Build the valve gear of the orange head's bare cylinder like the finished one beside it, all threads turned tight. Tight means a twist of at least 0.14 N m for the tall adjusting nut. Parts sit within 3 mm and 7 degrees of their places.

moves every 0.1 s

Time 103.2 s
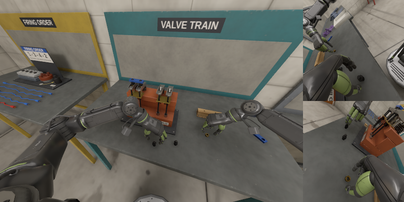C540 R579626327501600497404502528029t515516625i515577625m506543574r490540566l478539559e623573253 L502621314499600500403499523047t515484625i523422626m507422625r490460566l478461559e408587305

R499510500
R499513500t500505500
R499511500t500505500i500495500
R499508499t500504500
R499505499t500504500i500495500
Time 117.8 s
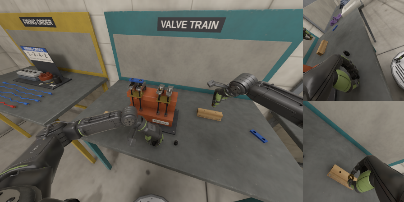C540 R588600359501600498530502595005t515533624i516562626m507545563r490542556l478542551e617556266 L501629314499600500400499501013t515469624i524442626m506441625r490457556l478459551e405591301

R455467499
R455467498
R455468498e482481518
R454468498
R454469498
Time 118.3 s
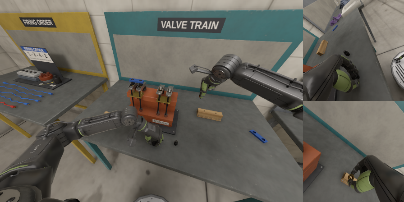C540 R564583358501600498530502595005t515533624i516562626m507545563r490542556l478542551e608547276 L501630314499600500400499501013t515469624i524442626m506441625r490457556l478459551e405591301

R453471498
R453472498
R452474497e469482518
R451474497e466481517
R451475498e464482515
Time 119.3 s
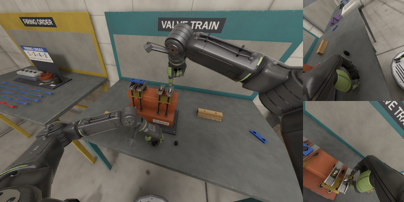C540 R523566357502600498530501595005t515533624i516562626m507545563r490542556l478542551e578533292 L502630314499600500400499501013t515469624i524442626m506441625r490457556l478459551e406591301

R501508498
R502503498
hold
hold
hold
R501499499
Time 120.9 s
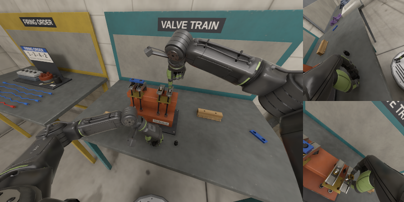C540 R523569357501600499530501595005t515533624i516562626m507545563r490542556l478542551e579536292 L502630314499600500400499501013t515469624i524442626m506440626r490457556l478459551e406591301

R501505499
R501505499
hold
hold
hold
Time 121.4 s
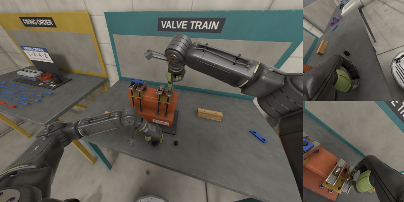C540 R523571357501600499530501595005t515533624i516562626m507545563r490542556l478542551e579537292 L502630314499600500400499501013t515469624i524442626m506440626r490457556l478459551e405591301

R501501498
R501503498501500500500
R501505498
R501506498
hold
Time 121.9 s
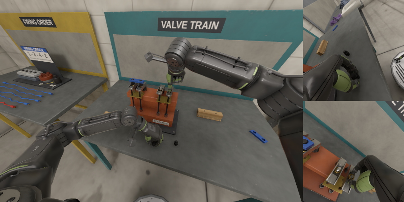C540 R523573357501600500530500595005t515533624i516562626m507545563r490542556l478542551e580538292 L502630314499600500400499501013t515469624i524442626m506440626r490457556l478459551e406591301

hold
hold
Rt501505499i501494498 L500496499
R501498498t500499500i500499500 L500492499
R501495498t500498500i500502500 L501487499
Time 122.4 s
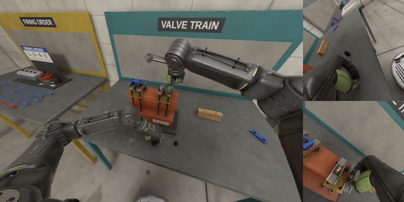C540 R523573357501600499530500595007t516532624i516563626m507545563r490542556l478542551e580538292 L501628314499600500400499501013t515469624i524442626m506440626r490457556l478459551e405591301

R500492498t500496500i500504500 L501481500
R500486499t500496500i500504500 L502470507500502500500
R503481497500499500500i500503500e499488497 L503459515500503500500
R514481487500497500500t500497500m500499504r500500503l500499501 L504453520500503500500
R527485476500495500500m500498507r500499504l501497503 L505451522500504500500
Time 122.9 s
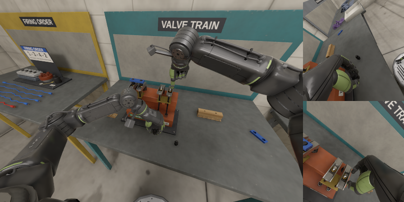C540 R527566354501600499528500596013t516528624i516567626m507545565r490542557l478541552e582534290 L503609321499600500400499505013t515469624i524442626m506440626r490457556l478459551e409583307

R536488468500493500500t499498500m500498507r501497505l501498505 L506449523500504500500
R539490465500493500500m499499507r500499506l501499503 L505449522500504500500
R539491464499492500500m499500505l500500502 L504449522500504500500
R539491464499492500500m500500502r500501503l500500502e541503468 L503450523499504500500
R539491465499492500500m500501502r500500502 L503451523500504500500
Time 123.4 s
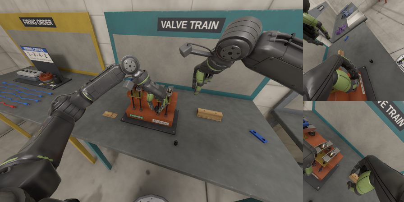C540 R547561335501600499514501599014t515526624i516568626m506543573r490541564l478539557e605535276 L504582334499600499401500513013t515469624i524442626m506440626r490457556l478459551e419570316

R538491465499492500500r500500502 L504451524500504500500
R538491465499492500500l501500502 L506456528500504500500
R538491465499493500500r500500501 L507463533500504500500
R536492467499493500500 L509471538500504500500
R532492470499493499500l500500501 L509478541501504500500
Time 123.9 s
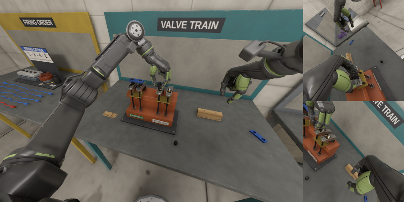C540 R567557318501600498499502600014t515526624i516568626m506544574r490540566l479539559e622540255 L508562353500600498402500521013t515469624i524442626m506440626r490457556l478459551e435554321

R524493478499495499500 L507491533
R515495485500497500500 L504503522501501500500
R506498492 L500510512
L498510504500500500500
L497507500
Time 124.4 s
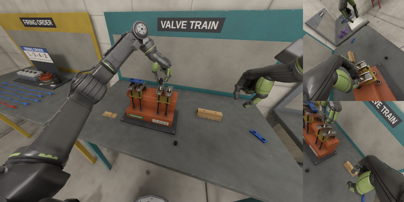C540 R573555312501600498495502600014t515526624i516568626m506544574r490540566l479539559e626543246 L510564361499600498403500523013t515469624i524442626m506440626r490457556l478459551e445549321

L498502499501500500500m500505497
Le499498500
hold
hold
hold
hold
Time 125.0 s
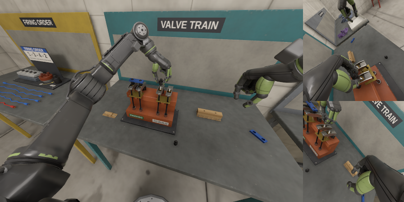C540 R573555312501600498496502600014t515526624i516568626m506544574r490540566l479539559e626543246 L510565361499600499403499523013t515469624i524442625m506441625r490457556l478459551e444550321

R497498499
R496498500 L498499499
hold
R498499499
hold
hold
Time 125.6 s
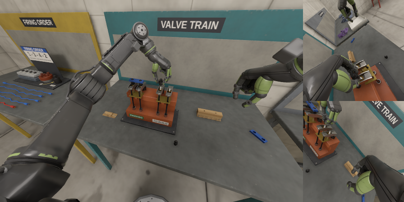C540 R573555312501600498495502600014t515526624i516568626m506544574r490540566l479539559e626542246 L510565361499600499403499523013t515469624i524442625m506441625r490457556l478459551e444550321

L499501498499500501500
L499503498498500502500
L499504499
L498504499500501500500
L498505499500507500500
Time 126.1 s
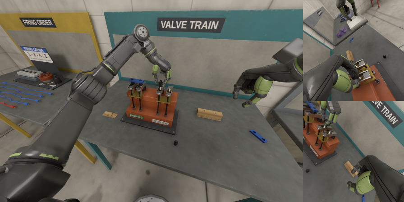C540 R573555312501600498495502600014t515526624i516568626m506544574r490540566l479539559e626542246 L510567361497600497403498525013t515469624i524442625m506441625r490457556l478459551e444550321

L498505499500513500500
L499505498500515500500m500504499
L499506499500515500500
L499505499500509500500
L499501499500503500500
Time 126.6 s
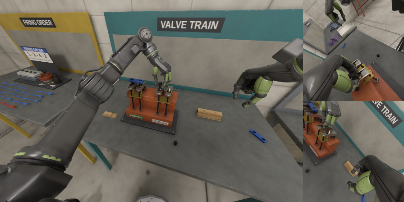C540 R573555312501600498496502600014t515526624i516568626m506544574r490540566l479539559e626542246 L510570361497600498411498545013t515470624i523442625m506440625r490457556l478459551e451549321

hold
L497498498
hold
Rt500496501i500505501m500500504 L498498498
Rt500484503i500517502m499504522
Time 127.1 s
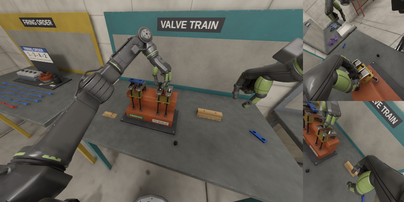C540 R572555312501600498495502600017t515525625i516570626m506544576r490540566l479539559e626542246 L510569361497600498411498545013t515469624i523442625m506440625r490457556l478459551e451549321

Rt500471501i503527501m498526543
Rt500467498i507531498m497548546
Rt500476496i506522496m501551529
Ri505512497m502540509
Rm503521500
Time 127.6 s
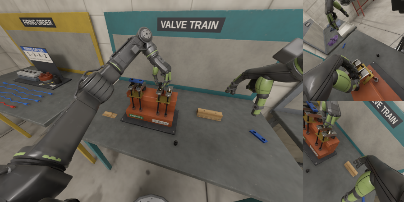C540 R572555312501600498495502600096t515489623i523606624m506600626r490540566l479539559e626542246 L510569361497600498411498545013t515469624i523442625m506440625r490457556l478459551e451549321

Rm501510499
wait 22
Lt502490497i499506498m500504498
Lt501496499i500502499m500502499
Lt500501500i500499500m500499500
Lt500503500i500497500m500497500
Lt500505500i500495500m500495500
Lt500506500i500492500m500493500r500501502l500501501
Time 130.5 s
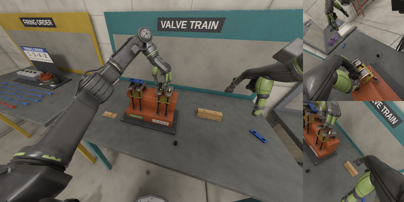C540 R572555312501600498495502600096t515488623i523606624m506606625r490540566l479539559e626542246 L510569361497600498411498545019t514472624i524439625m506437626r490457556l478459551e451549321

Lt500502500i500494500r500502506l501502505
Lm500498500r500502505l500501504
Lr500501507l501501506
Lr500501505
L498499499500498500500r500501504l501501504
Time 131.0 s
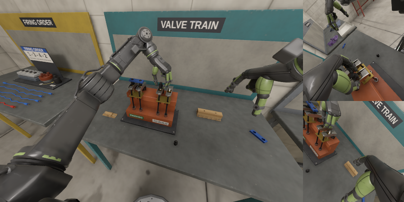C540 R573555312501600498496502600096t515488623i523606624m506606625r490540566l479539559e626542246 L510569361497600498411498545027t515474624i524433625m506432626r490459564l479461557e451549321

L498499499500484500500r500500502l500500502
L498499499501467500500r500500501e463514502
Re500498499 L498498499501458500500l500500501
L498498498501455499500
L499498498502454499500
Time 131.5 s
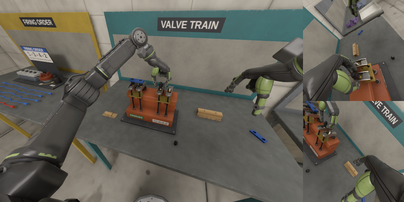C540 R573555312501600498495502600096t515488623i523606624m506606625r490540566l479539559e626542246 L510569361498600498401497489026t515474624i524433625m506433626r490460566l478461560e435554321

L500499498501454500500
L501498499501455500500
L500498499501454500500
L499498499501454500500
L499498498501456500500
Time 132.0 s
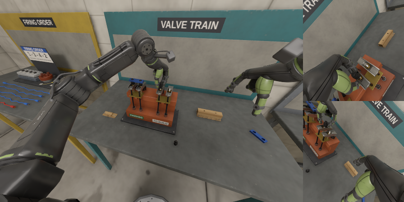C540 R573555312501600498496502600096t515488623i523606624m506606625r490540566l479539559e626542246 L510569361498600499443498418026t515474624i524433625m506433626r490460566l479461560e430550320

L491498496501470500500
L481499494501487500500e487496497
L488499494
L506499493
L520500490499501500500i499507499
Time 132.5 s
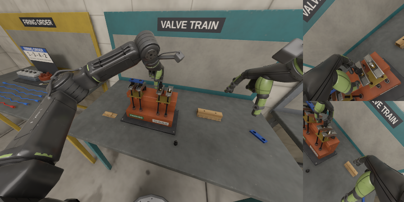C540 R573555312501600498495502600096t515488623i523606624m506606625r490540566l479539559e626542246 L507569359498600501468500405029t515474624i524427626m506433626r490460566l479461560e430548319

L524500488i499508498
L519499500i499508498
L511499515i500502499m500506498
L497499518i500499501m500504499
L486500510i500498501m500501500
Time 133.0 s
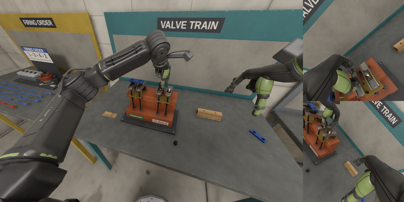C540 R573555312501600498496502600096t515488623i523606624m506606625r490540566l479539559e626542246 L514569363498600500468499405025t515474624i523435625m506433625r490460566l479461560e437547321

L481500506i500498501
L481499507
L491499499t497496500
L503499488t498495499
L507499486t500498500
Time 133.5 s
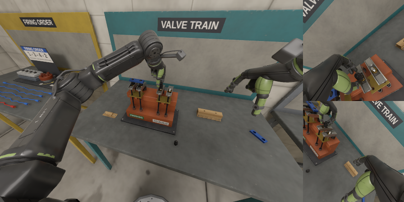C540 R573555313501600498496502600096t515488623i523606624m506606625r490540566l479539559e626542246 L509569363498600500468499405026t515474625i523433626m506433626r490460566l479461560e433548320

hold
hold
L498499499t500501500
hold
hold
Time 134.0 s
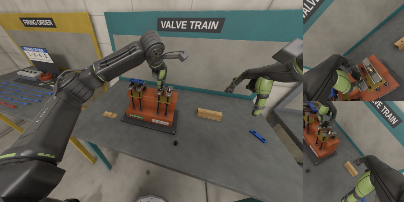C540 R573555312501600498496502600096t515488623i523606624m506606625r490540566l479539559e626542246 L510569361498600500468499405026t515474624i523433626m506433626r490460566l479461560e433548320

hold
hold
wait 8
R494505499500496500500t500512501i500493501m500492500 L487499496499500499500
R489513500500492500500t500517501i500488501m500488500 L479499493
R480525501500486500500t500516501i500486501m500488500 L492499493e491499498
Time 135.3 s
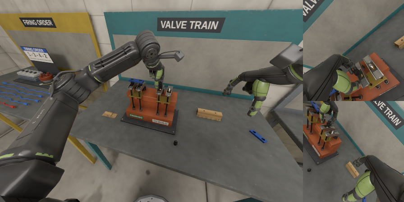C540 R571558313501600498490502599086t515498624i523599625m506599625r490540566l479539559e626543246 L506569360499600499468499405028t515474624i524428626m506433626r490460566l479461560e429549320

R472535501500480500500t500513500i500488500m500488500 L511500493i500505499
R469541500500476500500t500513500i500488500m500488500 L522499490i500507499
R469543500500475500500t500507500i500489500m500488500 L524499489i500508498
R468545500500475500500t500506500i501491500m500490500 L518499502i499507498
R468545500501475501500m500495500e495519513 L508500517i500501500m500506498
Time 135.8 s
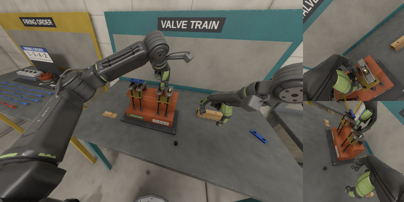C540 R555581313502600497449504586053t515514624i523581626m506581625r490540566l479539559e625553251 L514569359499600499468498405026t515474624i524435625m506431626r490460566l479461560e436547320

R467544501501475501500t501500500i500499500m500499500 L495499517i500498501
R466544502500475500500t501505500i500498500m500498500r500500499l500500499 L485499509
R466545502500475500500t500501500m500499500l501500500 L481499506
R468545502500475500500t500505500i500496500m500496500l500500499 L480500505m500499500
R471544502500477500500t500499500i500500499m500499500r500500501l500500501 L481499494t496495499
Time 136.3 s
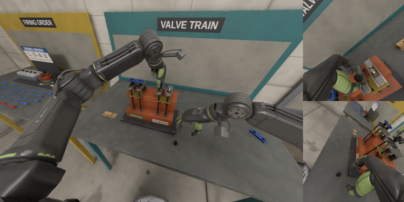C540 R537606314502600497415503552045t515517624i524577626m506578625r490540566l479539559e619565262 L508569365499600499468498405029t516477625i524433626m506433625r490460566l479461560e432548320

R475541501501481500500i500501500 L486499482
R485533499501488500500m500501500e491514509 L500499481t500499500
R495523499e497508502 L515498487
R501511499e499506499 L525498488
L526499489i501506499
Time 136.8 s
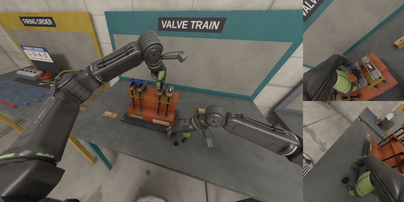C540 R531622314502600498406503535047t515516624i524578626m506578625r490540567l478539560e616573266 L510569358499600499468499405029t515474624i524428626m506431625r490460566l479461560e433548320

L518499503i500506499m501502500
L508500517i500501500m501507499
L495499517
L485500509m500501500
L481499506m500499500e485501498
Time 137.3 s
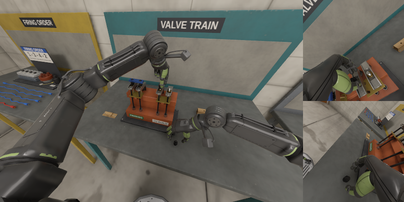C540 R531622315502600498407503535047t515516624i524578626m506578625r490540567l478539560e615573266 L512569363499600499467498406027t518475625i524433626m507434625r490460566l479461560e435549321

L481499505e487498498
L481499495t496496499
L485499482t498496499
L500499482t500499500
L516499488
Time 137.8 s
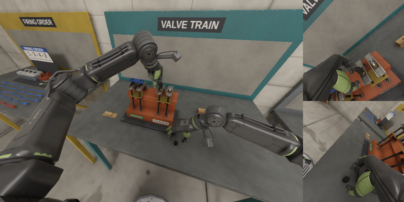C540 R531621315502600498407503535047t515516624i524578626m506578625r490540567l478539560e615573266 L506569360499600499468499405027t514473624i523431626m507433625r490460566l479461560e429548319

L525499489i500502499
L526499489
L518499502i500506499
L508499516i500501500m500506499
L495499517m500503499
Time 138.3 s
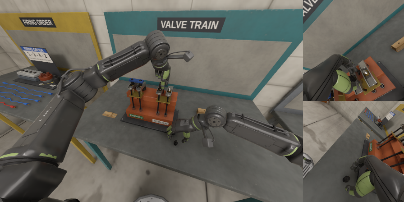C540 R531621314502600498407503536047t515516624i524578626m506578625r490540567l478539560e615573266 L514569361499600499468498405026t515474625i524434625m507432626r490460566l479461560e437547321

L485500509i500499500m500501500
L482500506
L481500505m500499500
L481499495t496496499
L485499482t497495499e483501497
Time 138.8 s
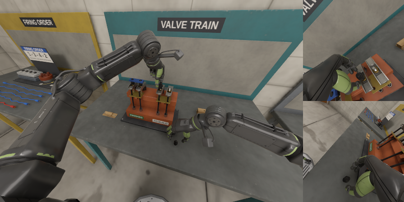C540 R531621315502600498407503535047t515516624i524578626m506578625r490540567l478539560e615573266 L507569364499600499468498405027t515475625i524433625m506433625r490460566l479461560e431549320

L500499481t499499500e496497499
L515499487t501500500
L525499489
L526499489i501507499
L518499502i500507499
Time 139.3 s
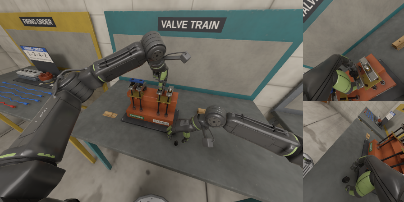C540 R531621314502600498407503535047t515516624i524578626m506578625r490540567l478539560e615573265 L513569357499600499468499405029t515474624i524432625m506427626r490460566l479461560e435548320

L508499517i500502500m500506499
L495499517i500499500
L485500509m500501500
L482499506i500499500
L481499505t496499500
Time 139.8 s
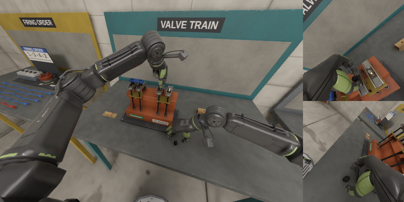C540 R531621315502600498407503535047t515516624i524578626m506578625r490540567l478539560e615573266 L510569364499600499467498406029t519477625i524433625m506433625r490460566l479461560e434548321

L481499494t495496499
L485499482t496495499
L500499482t499499500e496498499
L515499488t501500500e512495502
L525499488
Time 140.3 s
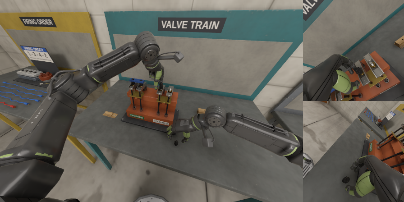C540 R531621314502600498407503535047t515516624i524578626m506578625r490540567l478539560e616573266 L508570359499600499468499405028t514473624i524427626m506433625r490460566l479461560e431548319

L524499488i500506499
L509499498i500506499
L494499509i500502500
L490498510i500499500m500506498
Li500499500m500504498
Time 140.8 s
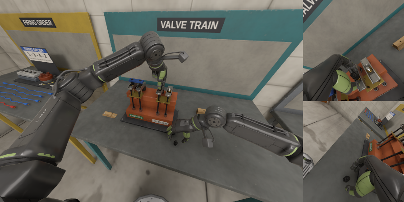C540 R531621314502600498407503535047t515516624i524578626m506578625r490540567l478539560e615573266 L510570361499600499467498405025t515473624i524434625m506433625r490460566l479461560e433548320

Lm500501500
Lm500499500
L500499499
Lm500499500
L500499499
R500499499
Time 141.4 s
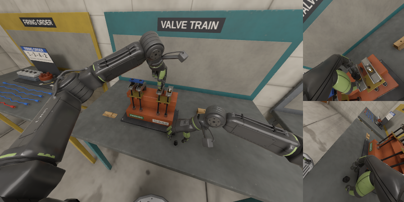C540 R531622315502600498407503535047t515516624i524578626m506578625r490540567l478539560e615573266 L510570361499600499467499405026t515474624i524433625m506433625r490460566l479461560e433548320

hold
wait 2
R500503499500490500500t500505500i500495500m500495500 L488500496
R500506499500480500500 L480500493
R499508499500476500500i500495500m500495500 L492500493
R498509498500477500500t500504500i500494500m500495500 L511500493
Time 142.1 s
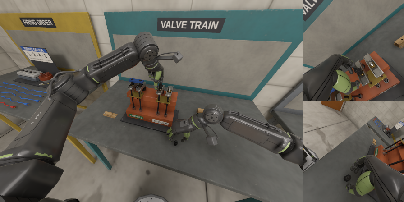C540 R531624314502600498401502513038t515520624i524573626m506573625r490540567l478539560e613575268 L506570360499600499468499405028t515474624i525427626m506433625r490460566l479461560e429549319

R499512498500485500500t500504500i500494500m500495500 L522500490499500500500i499507499
R500514499i500494500m500495500 L524499489i499508499
R501512498t500504500i500494500m500495500 L518499502
R501508498t500504500i500494500m500495500 L509500517i500501500m500506499
Rt500504500i500494500m500495500 L496499517i500498500e501499500
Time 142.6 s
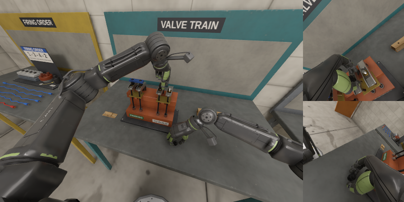C540 R531630314502600498400502499024t516526624i524564626m506566625r490540567l478539560e611579269 L515570361499600498468498405025t515474624i523435625m506432625r490460566l479461560e437548321

Rt499504500i500494500m500495500 L485500509m500501500e490500499
R498499500t499504500i500494500m500495500 L481499506e485501498
Rt500504500i500494500m500495500 L481499505m500499500
Rt500505500i500494500m500495500 L481499494t495496499
Rt500501500i499498500m500499500 L485499482t496495499
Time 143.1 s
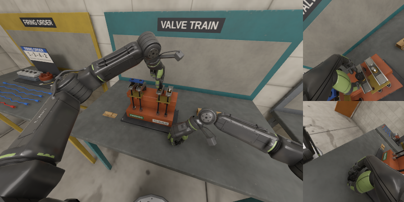C540 R531631314502600498400502499014t515529625i524557626m506559626r490540567l478539560e611579269 L507570364499600498468498405027t515475624i523433625m506433625r490460566l479461560e431549320

Rt501506498i499497498m500498498r500500499l501500499 L500499482t499498500
Rt501511497i499496498m500497498r500500497l501500497 L516499488
Rt501514496i499495497m500495497 L525499488500501500500t501500500
Rt501512497r500500497 L525499489i501506499
Rt501512497i498494498m500494498r500500497l501500497 L518499503i500505500
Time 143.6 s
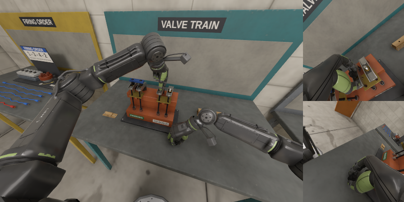C540 R531631314502600498400502499012t515531624i524556625m506559625r490540564l479539557e611579269 L513570357499600499468499405028t514473624i524432625m506428626r490460566l479461560e435548320

Rr500500497 L508499517i500501500m500506499
Rr500500497 L495499517
Rr500500497l500500498 L485499509i500499500m500501500
L482499506
Rr500501497l500501498 L481499505
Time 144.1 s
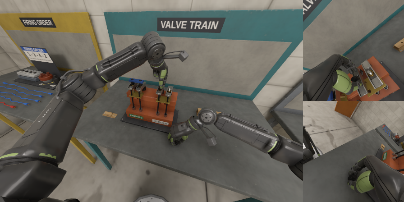C540 R531631314502600498400502499012t515531624i524556626m507559625r490540559l479539554e610579269 L511570364499600498467498406029t519477625i524433625m506433625r490460566l479461560e434549321

L480499495t495496499e482500497
L484500482t496495499e481498496
Rr499501498l500501499 L500499481t499498500e496499499
L516498488t501500500
L525498489
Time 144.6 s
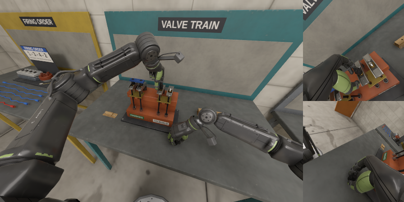C540 R531630314502600498400502499012t515531624i523556626m507559625r490541557l479541552e612579269 L509570359500600499468499405028t514473624i523427626m506433625r490460566l479461560e431548319

Ri499494498r500502499l500501499 L525499489i500507499
L518499502i500505499
L508499517i500501499
L495499517i500499500
L486499509
